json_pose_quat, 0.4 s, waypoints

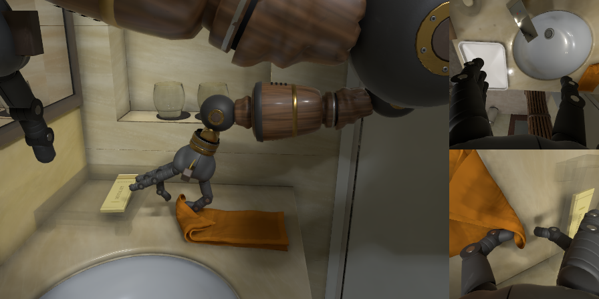R 666 -267 31, 42 0 -91, 91 1 42, 30, tips 0 -25 129, 23 100 132, 0 23 131, -23 100 132. L 700 237 313, 0 0 -100, 0 -100 0, 126, tips 0 76 145, 23 -74 147, 0 -74 147, -23 -74 147. Camera 484 522 445, 8 -94 -33, -100 -9 0
{"right": {"position": [0.666, -0.267, 0.031], "rotation": [0.151, 0.688, 0.694, 0.151], "gripper": 0.030, "thumb": [0.000, -0.025, 0.129], "index": [0.023, 0.100, 0.132], "middle": [0.000, 0.023, 0.131], "ring": [-0.023, 0.100, 0.132]}, "left": {"position": [0.700, 0.237, 0.313], "rotation": [0.000, -1.000, 0.000, 0.000], "gripper": 0.126, "thumb": [0.000, 0.076, 0.145], "index": [0.023, -0.074, 0.147], "middle": [0.000, -0.074, 0.147], "ring": [-0.023, -0.074, 0.147]}}

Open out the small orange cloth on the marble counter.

{"right": {"position": [0.676, -0.267, 0.072], "rotation": [0.155, 0.687, 0.694, 0.150], "thumb": [0.000, -0.025, 0.130], "index": [0.023, 0.104, 0.128], "ring": [-0.023, 0.103, 0.129]}}
